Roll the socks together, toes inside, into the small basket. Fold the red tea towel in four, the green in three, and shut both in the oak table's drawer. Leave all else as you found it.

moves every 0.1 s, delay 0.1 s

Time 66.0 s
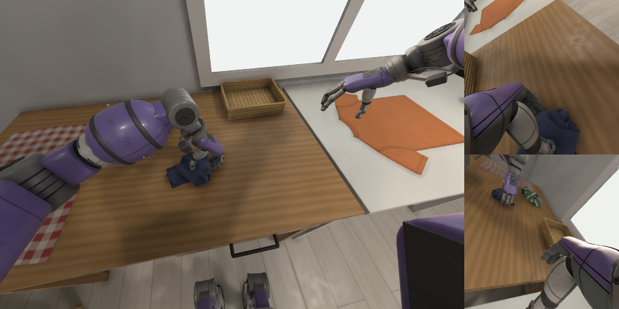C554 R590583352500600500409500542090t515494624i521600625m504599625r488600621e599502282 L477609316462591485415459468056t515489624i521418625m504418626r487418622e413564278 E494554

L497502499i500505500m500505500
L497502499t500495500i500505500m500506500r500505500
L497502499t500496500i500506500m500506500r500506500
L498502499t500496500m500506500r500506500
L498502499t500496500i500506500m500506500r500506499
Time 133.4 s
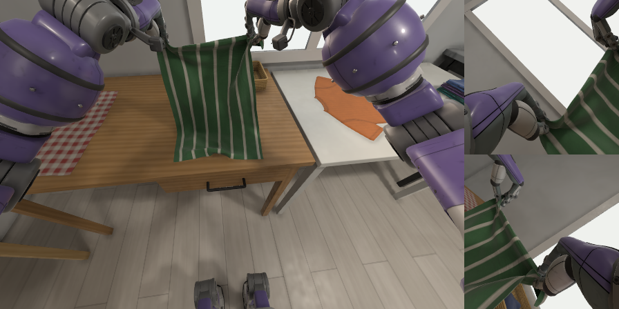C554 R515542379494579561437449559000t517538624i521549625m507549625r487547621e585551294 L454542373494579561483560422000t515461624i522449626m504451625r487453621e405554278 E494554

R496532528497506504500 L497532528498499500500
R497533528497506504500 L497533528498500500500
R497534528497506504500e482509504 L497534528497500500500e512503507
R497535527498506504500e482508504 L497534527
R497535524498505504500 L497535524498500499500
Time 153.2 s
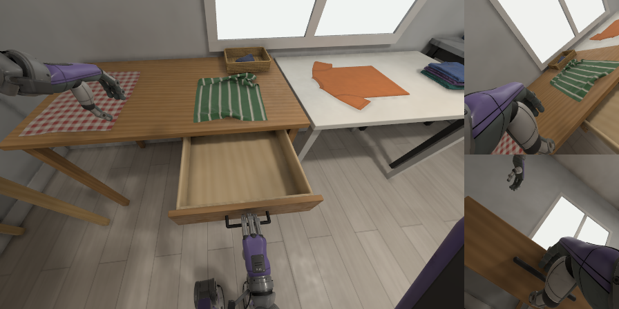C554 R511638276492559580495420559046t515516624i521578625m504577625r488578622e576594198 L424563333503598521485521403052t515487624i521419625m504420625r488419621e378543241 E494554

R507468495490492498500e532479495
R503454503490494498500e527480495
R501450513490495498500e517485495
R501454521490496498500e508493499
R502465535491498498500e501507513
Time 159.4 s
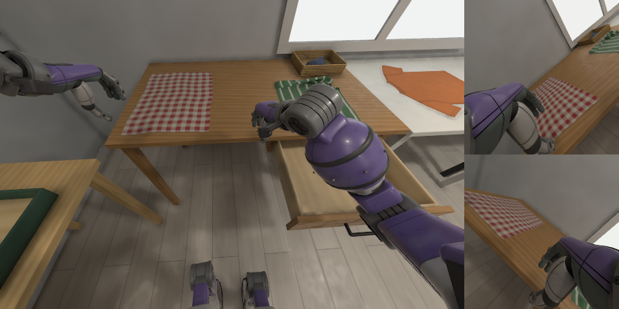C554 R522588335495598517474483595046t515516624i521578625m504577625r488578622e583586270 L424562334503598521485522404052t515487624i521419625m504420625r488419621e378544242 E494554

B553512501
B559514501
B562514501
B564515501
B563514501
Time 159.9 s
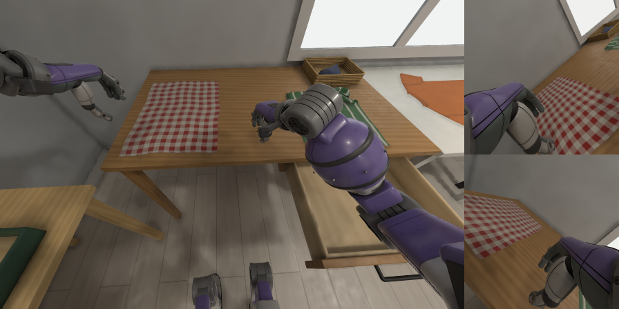C554 R522588335495599516474483595046t515516624i521578625m504577625r488578622e583586269 L424563333503598521485521403052t515487624i521419625m504420625r488419621e378543241 E494554

B562514501
B556513500
B548511500
B540509501
B532507501
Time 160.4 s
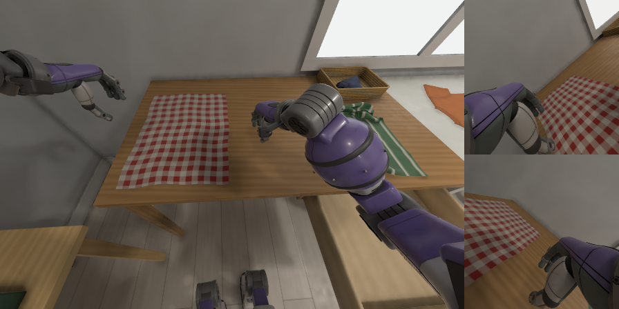C554 R522588335496599516474483595046t515516624i521578625m504577625r488578622e583586268 L424563333503598521485521403052t515487624i521419625m504420625r488419621e378543240 E494554

B521505500
B509502500
hold
hold
hold
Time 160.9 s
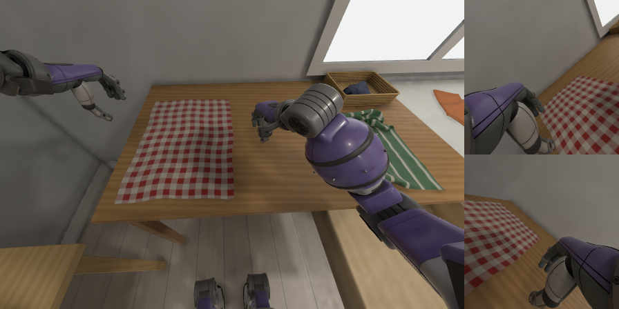C554 R522588335495599516474483595046t515516624i521578625m504577625r488578622e583586269 L424563334503598521485521403052t515487624i521419625m504420625r488419621e378543241 E494554

hold
hold
hold
R492504505499501500500t500498500i500501500m500502500r500502500 L498511505498499500500t500501500i500499500m500498500r500498500
R483509512497502499500t500493500i500507500m500507500r500507500 L495524512496497500500t500505500i500495500m500495500r500495500
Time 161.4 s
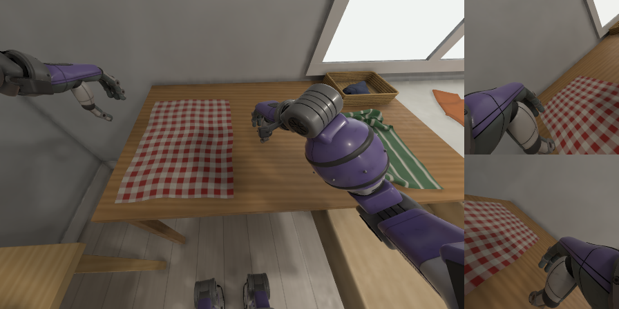C554 R522588335495599516474483595046t515516624i521578625m504577625r488578622e583586269 L424563333503598521485521403052t515487624i521419625m504420625r488419621e378543241 E494554

R475512518496503499500t500492500i500508500m500508500r500508500 L493535518495495500500
R471514521495504499500t500494500 L492541521494494501500
R468516522495504499500 L492545522493494501500
R468516523495504499500 L492545522493494501500
R470516522495504499500 L492544522494494500500
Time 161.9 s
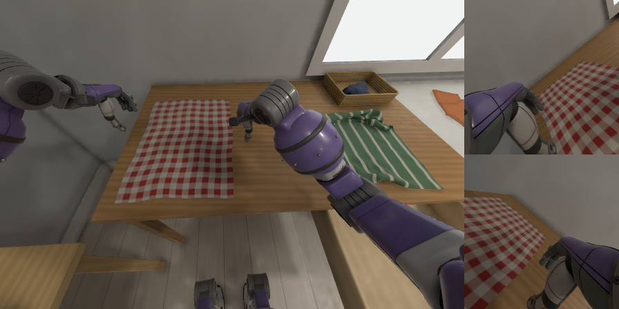C554 R509595344498600508480491598062t515509624i521585625m504585625r488586622e568586277 L421581342501599511493511401061t515491624i521415625m504415625r488414621e383552249 E494554

R472516520496504499500 L492543521494495500500
R477516516497503499500 L493539516495496501500
R483517511498502500500e487493508 L496532511497497501500
R490520507499502500500e500494506 L498527506499498501500
R496521504 L499524503
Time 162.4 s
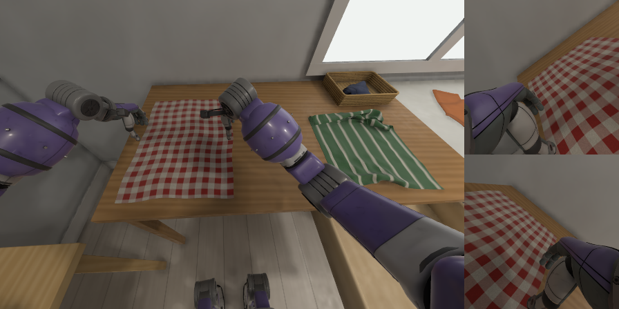C554 R495604353500600500486500599062t515509624i521586625m504585625r488586622e553583284 L417603352500600500502500400062t515491624i521415625m504415625r488414621e391561257 E494554

R500518501 L500519501
R500514499 L500514500e501502499
R500510499 L500509500
R500506500 L499506500
R500504500
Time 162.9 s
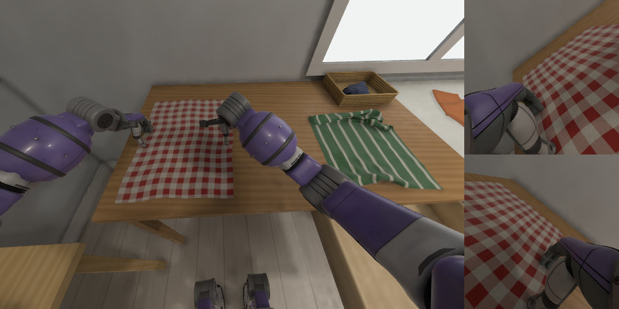C554 R494613354500600500487500599062t515508624i521586625m504585625r488586622e554584283 L417613353500600500502500400061t515491624i521415625m504415625r488414621e392563257 E494554

hold
hold
Rt500507500i500495500m500495500r500495500 Lt500493500i500506500m500505500r500505500
Rt500506500
Ri500495500r500495500 Lr500505500
Rt500505500i500495500m500495500r500495500 Li500505500m500505500r500505500
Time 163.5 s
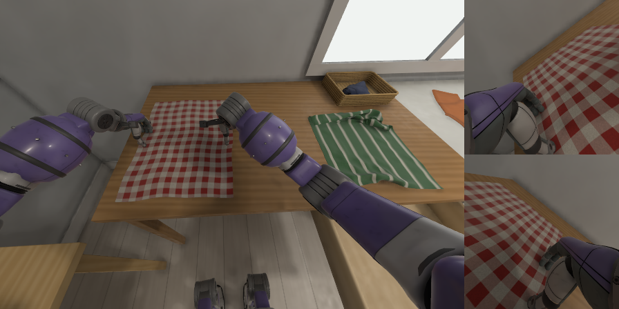C554 R494613355500600500487500599057t514510624i521582625m504582625r488582622e553584284 L417613353500600501502501400055t515489624i521419625m504419625r488419621e392564257 E494554

Ri500495500r500495500 Lt500495500i500505500r500505500
Rt501505500i500495500m500496500r500495500 Lm500504500r500505500
Rt501505500i500495500m500496500r500495500 Lt500495500i500505500m500504500r500505500
Rt501505500i500495500m500496500r500495500 Li500505500m500504500r500505500
Rt501505500i500495500m500496500r500495500 Lt500495500m500504500r500505500
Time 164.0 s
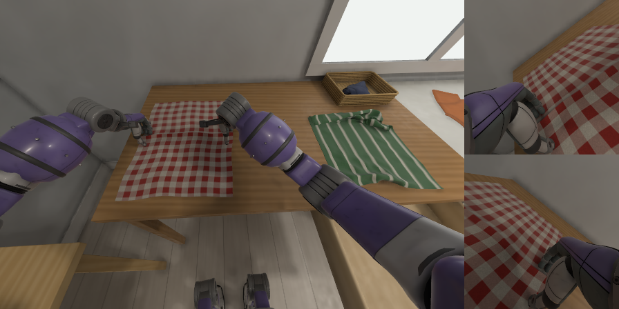C554 R494613355500600500487500599049t514512624i521576625m504576625r488575622e553584284 L417613353500600500502500400046t515485624i521425625m504424625r488426622e392564257 E494554

Rt500506500i500495500m500496501r500495500 Li500505500m500504500r500505500
Ri500495500m500496501r500495500 Lt500495500i500505500m500504500r500505500
Rt500506500i500495500m500496500r500495500 Lt501495500i500505500m500504501r500505500
Rt501506500i500495500m500495500r500495500 Lt501495500i500505500m500504501r500505500
Ri500495500m500495500r500495500 Lt501495500i500505500m500504500r500505500
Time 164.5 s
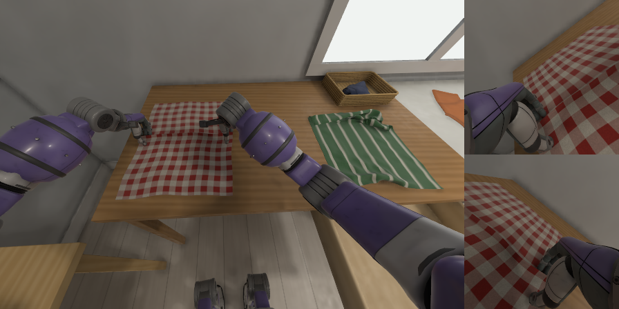C554 R494613355500600501487499599039t514516624i521569625m504570625r488567622e553584284 L417613353500600501502501400036t515482624i521431625m504430625r488433622e392564257 E494554

Rt501506500i500495500m500496500r500495500 Lt500495500i500505500m500505500r500505500
Rt500506500i500495500m500495500r500495500 Lt500495500i500505500m500505500r500505500
Rt500506500i500494500m500495500r500495500 Lt500494500i500505500m500505500r500505500
Rt500507500i500494500m500495500r500495500 Lt500494500i500505500m500505500r500505500
Rt500507500i500494500m500495500r500495500 Lt500494500i500506500m500505500r500505500
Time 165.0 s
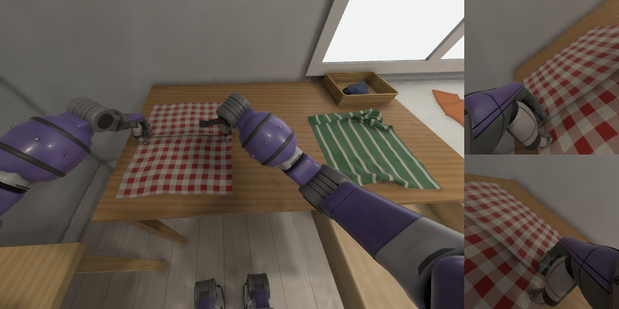C554 R494613355500600500487500599028t515520625i521563626m504563625r488559622e553584284 L417613353500600501502501400025t515477625i521437626m504437625r488441622e392564257 E494554

Rt500507500i500494500m500495500r500495500 Lt500494500i500506500m500505500r500505500
Rt500507499i500493499m500495500r500495500 Lt501493500i500506500m500505500r500505500
Rt500508499i500493499m500495500r500495500 Lt501493500i500507500m500505500r500505500
Rt501508500i500493500m500495500r500495500 Lt500493500i500507500m500505500r500505500
Ri500495500m500495500r500495500 Lt500493500i500508499m500505500r500505500
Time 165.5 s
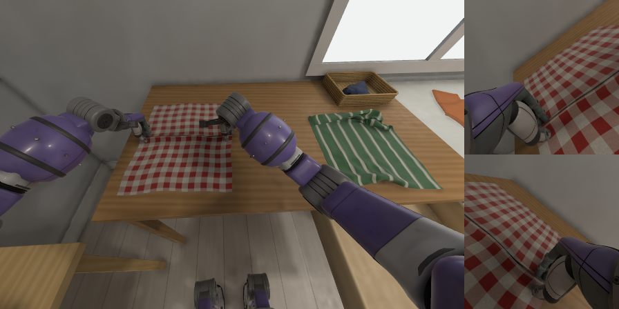C554 R494613355500600500487500599012t514528624i521554625m504555625r488552622e553584284 L417612353500600501502501400009t515469625i521444627m504445625r488448622e392563257 E494554

Rt501506500i500494499m500495500r500496500 Lt500494500i500508498m500505500
Rt500507500m500495500 Lt500493500m500505500
Rt500508500i500496499m500495500 Lt500498499i499504499m500505500
Rt500504499i500499500m500499500 Lt501484495i498511496m500504498
Rt502518494i499490496m501495497 Lt503469487i497519492m500509495
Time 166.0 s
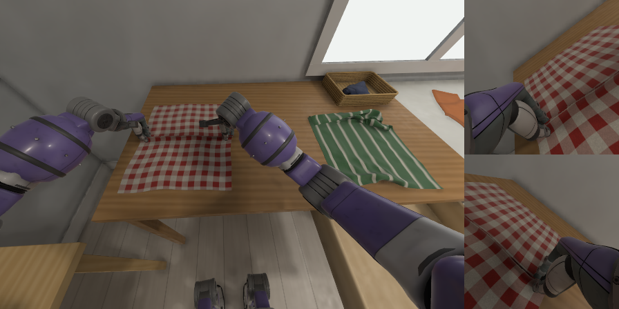C554 R494612355500600500487500599001t515533626i522549625m504549626r488547622e553584284 L417612353500600501502501400002t515466626i522449626m504450626r488452622e392563258 E494554

R501505501t504532487i497483492m501490495 Lt505459480i497524488m501511493
Rt505541480i496478488m501487493
Rt505540480i496479489
hold
hold
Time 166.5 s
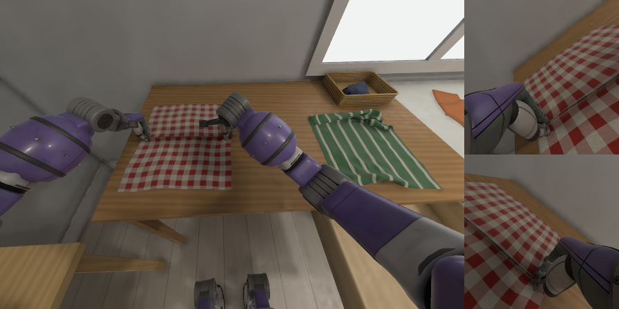C554 R494613355500600500487500599000t515535625i521548625m505549626r488547622e553584284 L417613353500600501502501400000t515464625i521451625m509449626r488453622e392563257 E494554

hold
R501503500 L500503500
R501496500 L500496500
R501487500501500500500 L500487500501500500500
R500475500503500500500 L500475500502500500500
R500470500503500500500 L501470499503500500500
R499474500502500500500 L501474499
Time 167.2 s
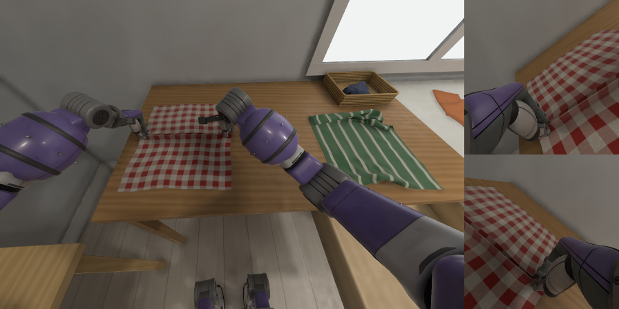C554 R494607354500600502487498599000t515535625i521548625m505549626r488547622e554583284 L417607353500600502502502400000t515464625i521451625m509449626r488453622e391562257 E494554

R499482500 L500482500501500499500
R500490500501500500500 L500490501
hold
R500500500 L500500500
hold
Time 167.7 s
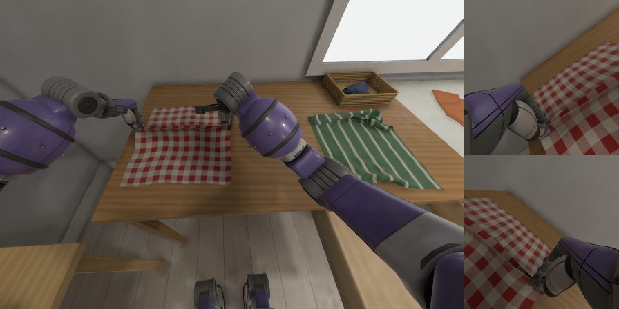C554 R494599354500600505487495599000t515535625i521548625m505549626r488547622e553581287 L417598353500600504502504400000t515464625i521451625m509449626r488453622e390559257 E494554

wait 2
R500499500 L501499501
R502491503502501500500 L502491505502501500500
R504481506504502500500 L504481510504502500500
R506471509506503500500e503489510 L506472515506502500500
R506466511507503500500 L507466518508502500500
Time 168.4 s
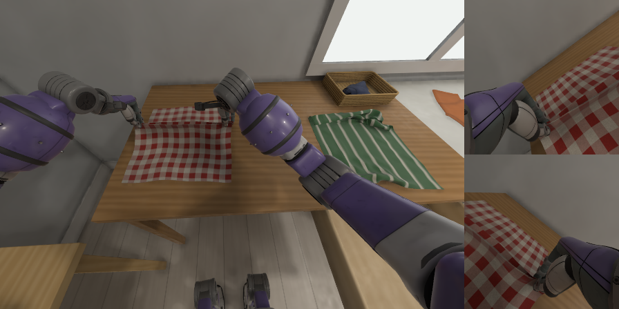C554 R495594356500600508488492599000t515535625i521548625m505549626r488547622e553580288 L418594355501600507501507400000t515464625i521451625m509449626r488453622e390558258 E494554

R506463512507503500500 L507463520508503501500
R506462511507503500500 L507462520508504501500e504488514
R506462511508503499500 L507462519508503500500
R505465509507503499500 L506464517508503500500
R504469508506502500500 L504468514507502500500
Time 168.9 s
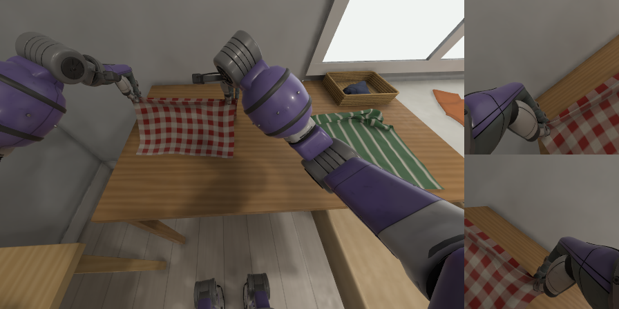C554 R498575362502598521494479598000t515535625i521548625m505549626r488547622e553572294 L422575366501598521496521402000t515464625i521451625m509449626r488453622e393553265 E494554

R503475506505502500500 L503475510505502500500
R502478504504502500500e500487507 L502478508504502499500
R500477503504501500500e503483509 L501478508504501499500
R500478503503501499500e505481509 L500478507503501500500
R500479503503501499500e502483508 L501478506503501500500
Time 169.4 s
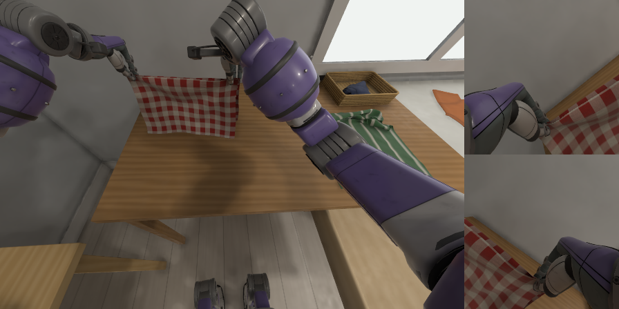C554 R499560366503595530497470595000t515535625i521548625m505549626r488547622e553565298 L423560372503595531492531405000t515464625i521451625m509449626r488453622e395549269 E494554

R500482502503501500500 L501481505503501500500
R500488501 L500488503502501500500
R500492501501501500500 L499494502
hold
L500500500
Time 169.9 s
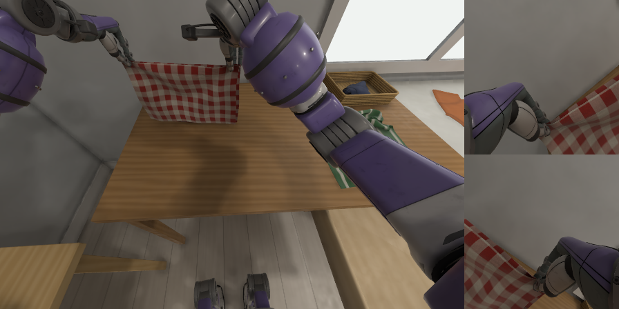C554 R500552367504594534499466594000t515535625i521548625m505549626r488547622e553559301 L424552374503594534491534406000t515464625i521451625m509449626r488453622e396546272 E494554

hold
hold
hold
L500500500
hold
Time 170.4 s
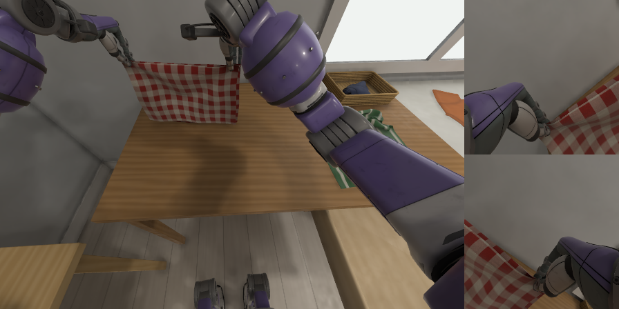C554 R500552367504594534499466594000t515535625i521548625m505549626r488547622e553559301 L424552374503594534491534407000t515464625i521451625m509449626r488453622e396546272 E494554

hold
hold
hold
hold
hold
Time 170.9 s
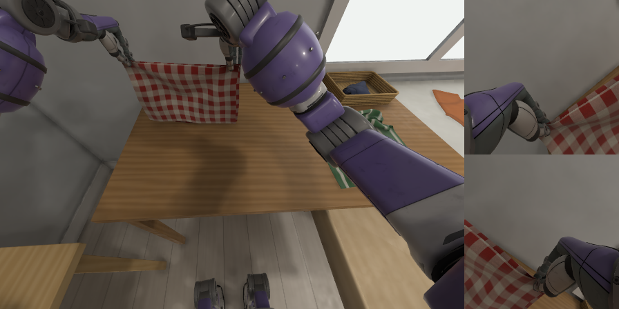C554 R499552367504594534499466594000t515535625i521548625m505549626r488547622e553559301 L424552374503594534491534407000t515464625i521451625m509449626r488453622e396546272 E494554

hold
hold
hold
hold
hold
R500504496 L500503496
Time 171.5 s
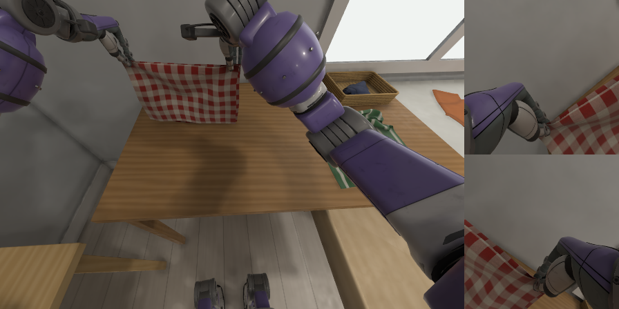C554 R500552367504594534499466594000t515535625i521548625m505549626r488547622e553559301 L424552374503594534491534407000t515464625i521451625m509449626r488453622e396546272 E494554

R500508492500499501500 L499507492
R499512488 L498511488
R499513484 L499513484
R498516478 L498515478
R498517473501500500500 L498517473501500499500
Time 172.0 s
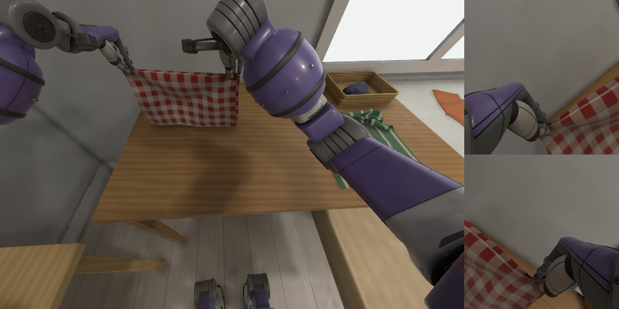C554 R499556362503594534498466594000t515535625i521548625m505549626r488547622e555563298 L423556369503594534491534407000t515464625i521451625m509449626r488453622e392549267 E494554

R498517472 L498518471
R498519471501500500500e507515490 L497520470
R497523470501500499500 L497523470501500500500
R497527469501500499500 L497527470e484498464
R497529469501500500500 L497529470501500500500
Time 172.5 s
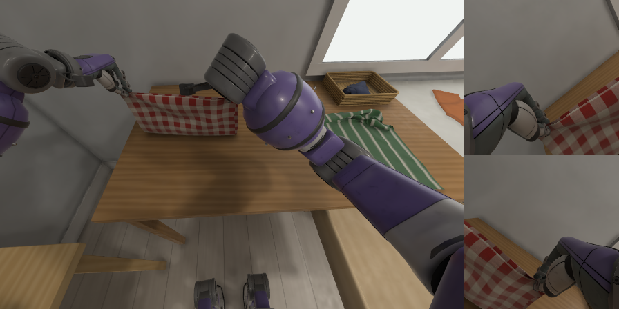C554 R498567347503593536498464593000t515535625i521548625m505549626r488547622e558573292 L422567354503593536491536407000t515464625i521451625m509449626r488453622e384553250 E494554

R497532469502500500500 L498532469502500500500
R498534470 L498534469
R498534470502500500500 L497534469502501499500
R497535469503500500500e508518479 L497535469503500499500
R497534469503500499500e508516480 L497535469503500499500
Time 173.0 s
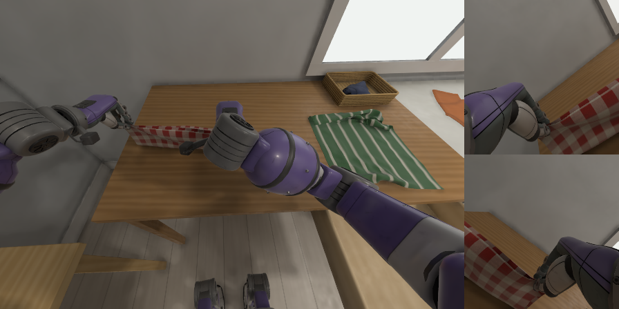C554 R496584330503592540498460592000t515535625i521548625m505549626r488547622e562585281 L420584338504592540491540409000t515464625i521451625m509449626r488453622e377550231 E494554

R497535469504500499500e507515478 L497535470504500500500
R497534470506500499500e507515477 L497535470506500500500
R498532472506500499500e506516475 L498532471506500499500
R498527475505500500500e503518469 L499528473506500499500
R498521479505500500500e501515472 L498521478505500500500
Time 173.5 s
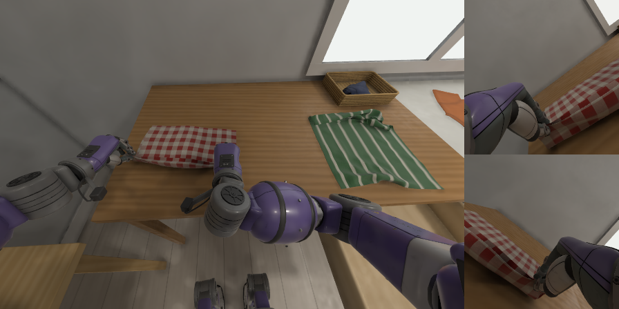C554 R494602314504588548497452588000t515535625i521548625m505549626r488547622e566593269 L419602322505588548492548413000t515464625i521451625m509449626r488453622e376547217 E494554

R498516481504500500500e500512476 L498517481504500500500
R499512485503500500500e500509480 L498513485e504506486
R499508490502500500500e500506484 L498509489502500500500e503504490
R500505495 L499505495
hold
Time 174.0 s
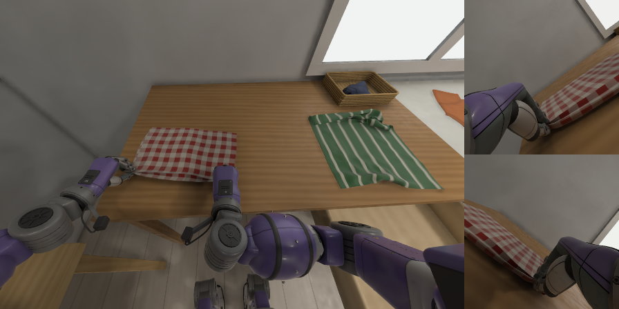C554 R494610305504584554498446584000t515535625i521548625m505549626r488547622e566599257 L418610313505584554492554417000t515464625i521451625m509449626r488453622e377551209 E494554

R500500500
hold
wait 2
Rt505537483i497480490m500489494r500501500 L500499499t504463481i497521489m496511494r499499500
R500499500500500499500t502518493i499497498m499504499r499513502 Lt502481492i499504497m496498498r498487502
R500498500t500487500i500525503m498523501r498530502 L500498499t500513500i500476503m497478501r498469502
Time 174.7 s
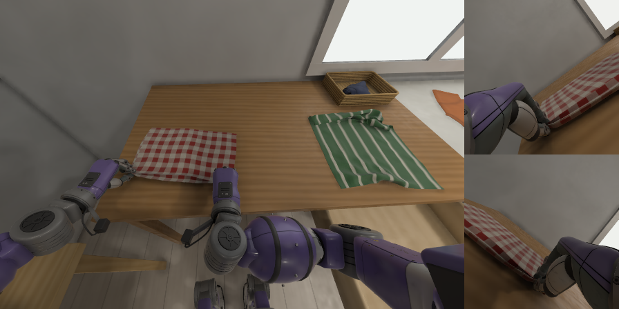C554 R494610305504584554498446584000t515535625i521548625m505549626r488547622e566599256 L418610312505584554492555417000t515464625i521451625m507449626r488452622e378551208 E494554

R500497499t500471499i500534501m499536501r498540500 L500498499t500531500i500467501m500467501r500462500
R500497499500501500500t500464500i500539500m500530500r501528498 L501498498499499500500t500537500i500464499m500471499r501473498
R500497498t500477500i500522498m501515499e496504492 L500497498t500524499i500478497m500484498r502487498
R499498496t500484499m500508498r502505499e497505488 L499499495t500518498i500490498m500492498r501495499
R499498494t500486499e497505488 L499498493t501515499i500498500m500496500
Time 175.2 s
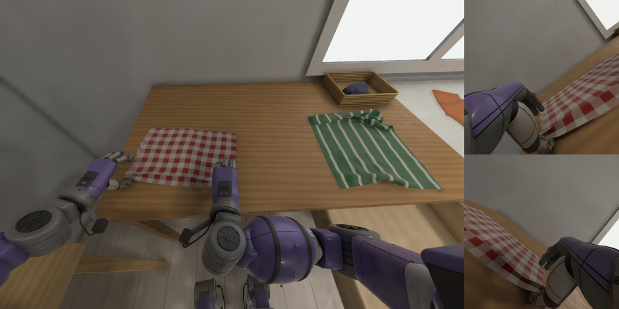C554 R493608305505584554498446584057t515514624i521587626m504584626r487587622e565600255 L418608312505584554492554416056t515486625i521414626m504416625r487414622e377548209 E494554

R499497493t500486499e497504489 L499497493t500514499
R500497494e497504488 L499497494t500511499
R500496495t500493500e497504489 L500496495r500499500
R500494495e496504491 L500493495t499504500
R500482497501499500500t500501500e493503493 L499482497t500498501
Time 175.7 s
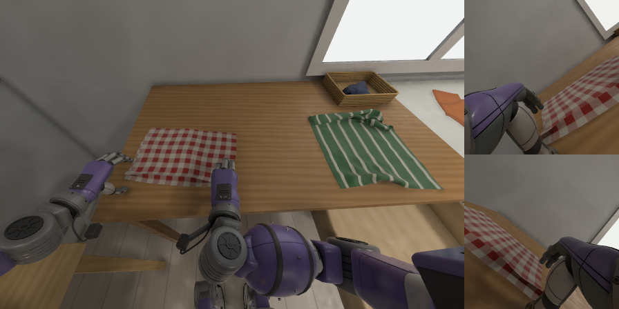C554 R493606301505584554498446584074t515500624i521588625m504588625r488589622e563602249 L417606308505584554492554416075t515502623i521412625m504412625r487412622e376543208 E494554

R501472502500498499500t500506501e490503494 L499472500500498499500t500493501
R506472515495491497500t500507501e501497508 L499473504497493499500t500493501
R512477528490484496500e516489526 L498479507493490499500
R515483535488480495500e526482536 L499486509491488498500t500497500
R515487536487479495500e529477538 L498490508490487498500
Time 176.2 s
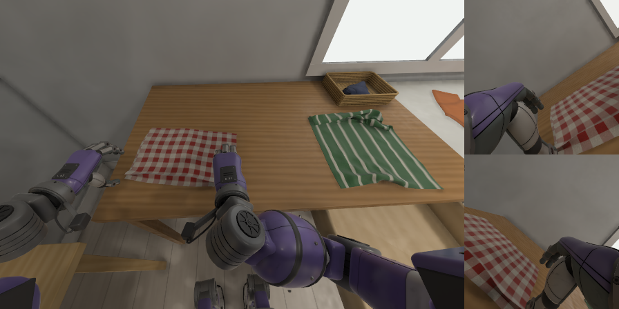C554 R496595307502588548485453587069t515504625i521588625m504588625r488589622e564601252 L417595309502587550500550413069t515496624i521412625m504412625r487411622e375537207 E494554

R514488535486479495500e529473537 L498492508489487498500
R513489535486479495500e526470535 L498493508489487498500
R513489535486479495500 L498493508489486498500
R514489535486479496500 L497492508489486498500
R514489535485479496500 L497492508489486498500
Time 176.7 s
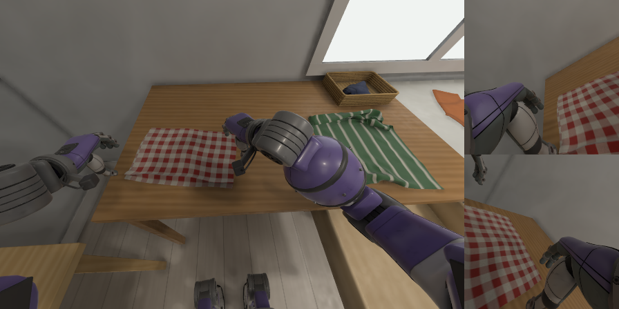C554 R504588325497597524447478582068t515505625i521588625m504588625r488589622e578586272 L415591313495595531525531408068t515495624i521412625m504412625r487411622e373530223 E494554

R513490534486480496500 L497493508489487498500
R510491528489483496500 L497494507491489499500
R507494519492488497500 L499495505494493499500
R503497509496494499500 L500497502497496499500
R501499502499498500500
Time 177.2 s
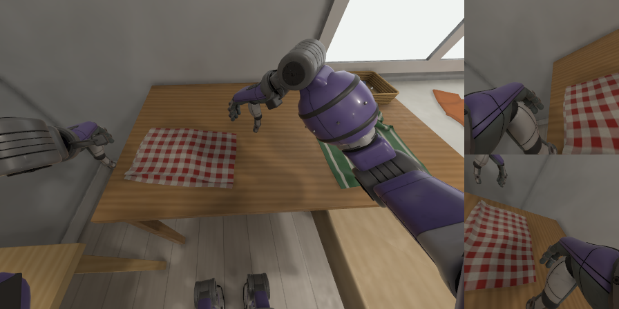C554 R510583340500600501422500562068t515505625i521588625m504588625r488589622e579572285 L414587316494599513545514412068t515495624i521412625m504412625r487411622e376520237 E494554

R500501500
hold
hold
L499500499
L497500499500499500500
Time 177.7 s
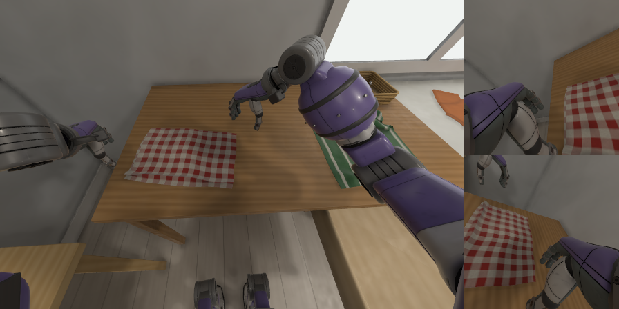C554 R510583341500600500421500561068t515505625i521588625m504588625r488589622e579571286 L414587316494599512546513412068t515495624i521412625m504412625r487411622e376520238 E494554

L495499498500498500500
L492498497500497500500
L490498496500495500500
L488498495500494500500e499497493
L487497494501493500500e500496493
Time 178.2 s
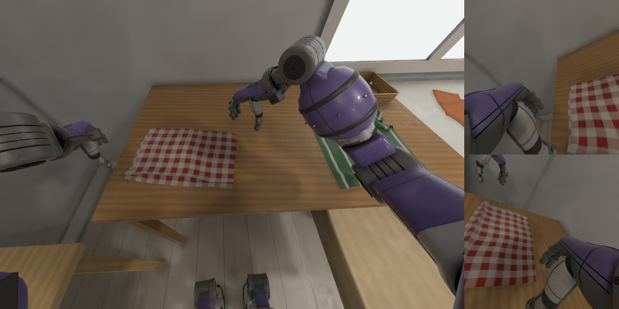C554 R510583341500600500421500561068t515505625i521588625m504588625r488589622e579571286 L411586314493599512550513415068t515495624i521412625m504412625r487411622e375521235 E494554

R500500500 L485497493501492499500e498498488
L484498492500492499500e499501489
L484498491500491498500e499501488
L485499490500490497500e498503486
L485500489501489497500e499504486
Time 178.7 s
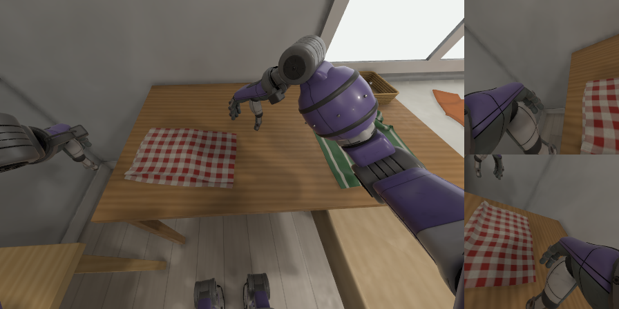C554 R510583341500600500421500561068t515505625i521588625m504588625r488589622e579571286 L403585311494599512562513423068t515495624i521412625m504412625r487411622e374520229 E494554

R500500500 L487501489501489497500e499507488
L490502489500489495500e500509487
L493504489500490494500e500510489
L496505491500490494500e499512491
L499506492500490493500e500514494
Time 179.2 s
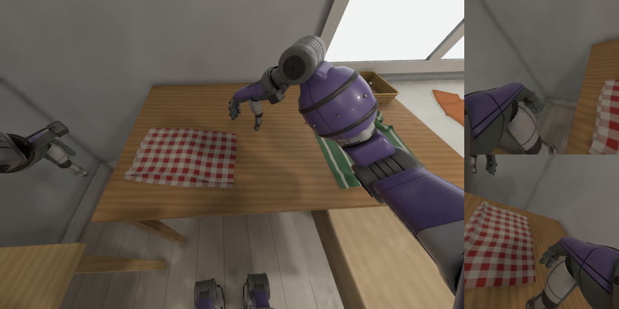C554 R510584341500600500421500561068t515505625i521588625m504588625r488589622e579572286 L397586305500599512577507437068t515495624i521412625m504412625r487411622e373526222 E494554

L503507493500492493500e500514494
Re500499501 L507507495501493492500e500515497
Re500500500 L512508498500493492500e501517501
L516507501500494491500
L521508503500495491500e502521510
